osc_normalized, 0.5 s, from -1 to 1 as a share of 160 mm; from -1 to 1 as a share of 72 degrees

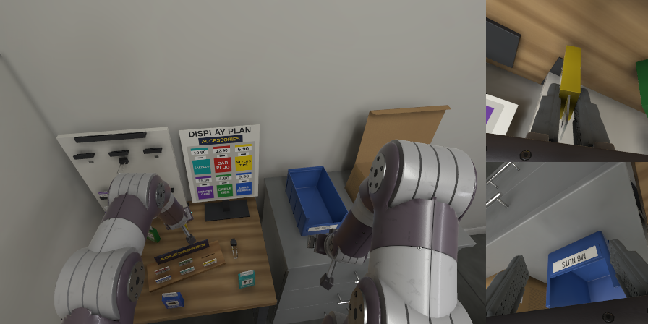R 338 -313 975, 43 -19 -88, 40 92 0, 94. L 590 153 850, 53 9 -84, -29 95 -9, 19. Base. Camera 25 -13 1654, 73 -10 -68, -14 -99 0

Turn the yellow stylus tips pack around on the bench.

[-0.001, 0.002, 0.001, 0.000, 0.000, 0.000, -1.00, -0.021, 0.001, -0.015, 0.089, 0.019, -0.454, 0.62, 0.000, 0.000, 0.000]
